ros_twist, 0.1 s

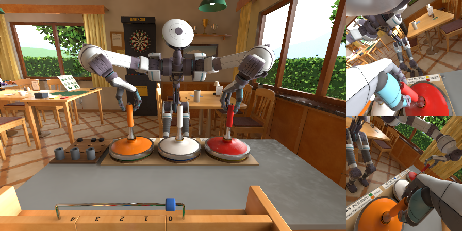R 685 -278 281, 1 0 -100, -27 96 0, 35, tips 21 30 153, 30 86 155, 6 86 154. L 684 285 278, 0 2 -100, 91 42 1, 36, tips 22 -30 153, 30 -86 155, 6 -87 155. Base. Camera 1563 -43 505, -96 1 -29, 1 100 1

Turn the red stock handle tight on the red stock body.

right_twist: {linear: {x: 0.002, y: 0.014, z: -0.001}, angular: {x: -0.06, y: 0.05, z: 2.07}}
right_gripper: {position: 0.035}
right_thumb: {thumb_x: 0.000, thumb_y: 0.000, thumb_z: 0.000}
right_index: {index_x: 0.000, index_y: 0.000, index_z: 0.000}
right_middle: {middle_x: 0.000, middle_y: 0.000, middle_z: 0.000}
left_twist: {linear: {x: -0.006, y: 0.000, z: 0.000}, angular: {x: 0.05, y: 0.03, z: 2.04}}
left_gripper: {position: 0.036}
left_thumb: {thumb_x: 0.000, thumb_y: 0.000, thumb_z: 0.000}
left_index: {index_x: 0.000, index_y: 0.000, index_z: 0.000}
left_middle: {middle_x: 0.000, middle_y: 0.000, middle_z: 0.000}
cmd_vel: {linear: {x: 0.000, y: 0.000}, angular: {z: 0.00}}
